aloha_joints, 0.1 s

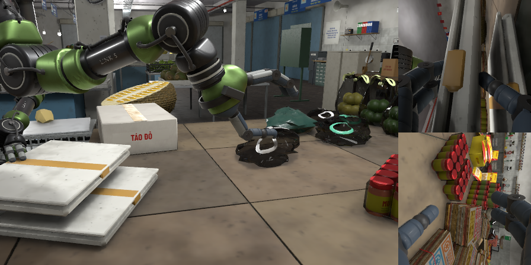R joints 37 26 83 18 -88 -39, 688 -531 271, 92 8 -37, 37 3 93, 65, tips 0 -41 145, 12 40 147, -12 40 147. L joints -96 -20 87 -65 -30 70, 144 -202 91, 33 -94 13, 19 -7 -98, 30, tips 0 23 144, 12 -25 146, -12 -22 146. Torso joints 621. Camera 416 -1054 380, 22 94 -25, 97 -23 0
[-1.681, -0.347, 1.522, -1.132, -0.522, 1.215, 0.24, 0.000, 0.023, 0.144, 0.012, -0.025, 0.146, -0.012, -0.022, 0.146, 0.650, 0.459, 1.446, 0.321, -1.529, -0.688, 0.51, 0.000, -0.041, 0.145, 0.012, 0.040, 0.147, -0.012, 0.040, 0.147, 0.621]

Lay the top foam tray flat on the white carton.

[-1.645, -0.425, 1.696, -1.044, -0.654, 1.143, 0.12, 0.000, 0.000, 0.135, 0.012, -0.005, 0.140, -0.012, -0.002, 0.139, 0.650, 0.459, 1.446, 0.321, -1.529, -0.688, 0.51, 0.000, -0.041, 0.146, 0.012, 0.041, 0.147, -0.012, 0.041, 0.147, 0.622]
